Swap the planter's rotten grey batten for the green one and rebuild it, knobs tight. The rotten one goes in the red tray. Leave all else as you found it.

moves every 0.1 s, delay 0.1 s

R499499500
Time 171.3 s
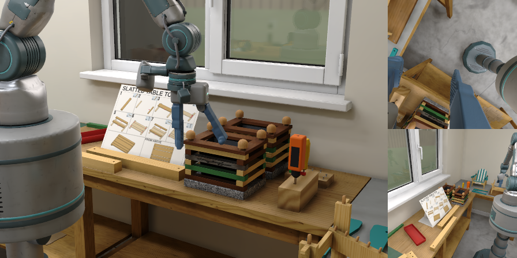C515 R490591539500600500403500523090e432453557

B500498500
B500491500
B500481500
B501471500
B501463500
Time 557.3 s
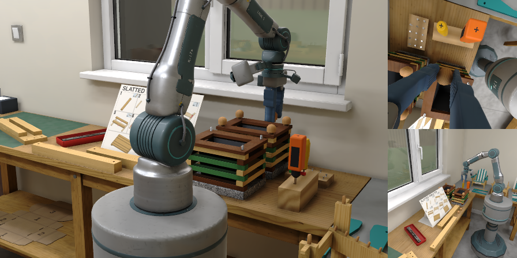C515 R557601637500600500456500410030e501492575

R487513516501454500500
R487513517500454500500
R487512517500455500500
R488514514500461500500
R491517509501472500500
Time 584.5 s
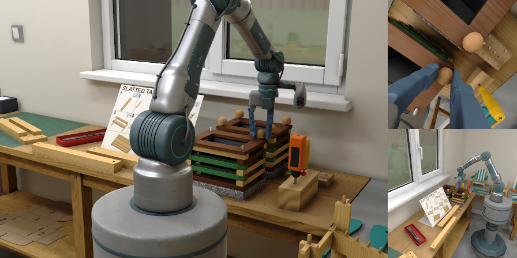C515 R558619655500600500597500477030e510502592

hold
R499498499500500500513
hold
hold
hold
hold
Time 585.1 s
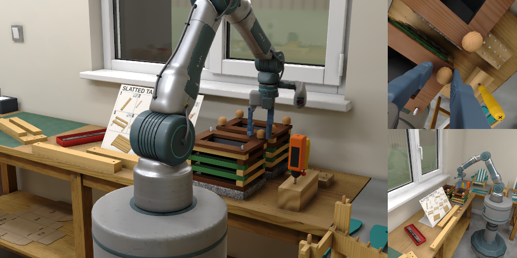C515 R558619655500600500597500477043e510502592

hold
R500499502500486500500
R502499505501462500500
R502499508501444500500
R499499509501438500500
R494499508500437500500
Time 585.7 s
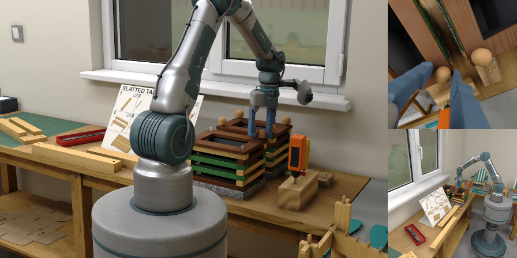C515 R559619658499600500585501552043e511503594

R491499507500437500500
R490498505501437500500
R490498503501436500500
R489498501501436500500
R488499499501437501500
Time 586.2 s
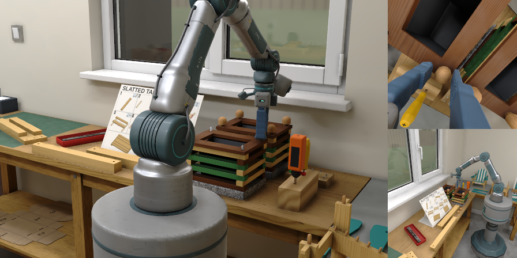C515 R555619661500600500501500600043e509503595

R489499496500437501500
R490499494500437501500
R491498492501437501500
R492498490501437501500
R495498489500437500500
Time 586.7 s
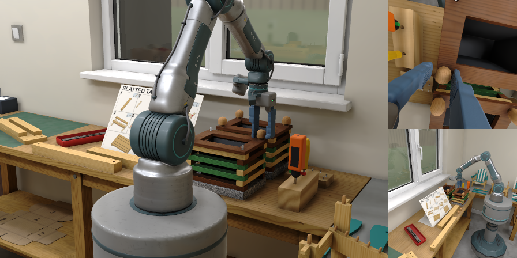C515 R550619657500600500406500535043e506501592

R497499489500437500500
R500499490500437501500
R502499489500437501500
R504499490500437500500
R506498491500436500500
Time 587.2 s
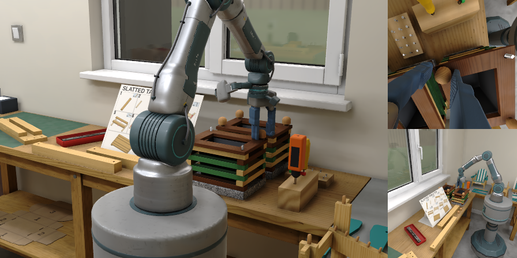C515 R551619652500600501427501431043e506499589

R508498493499436500500
R509499495499437500500
R509499498500437500500
R509499501500437500500
R507499503500445500500
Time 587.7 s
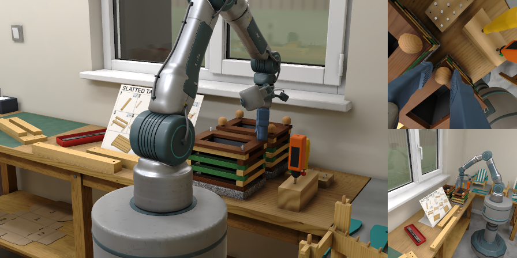C515 R555619651499600500519500402043e508500589

R503499504500460499500
R501498503500476499476
R499498501
hold
R498499500501500500500
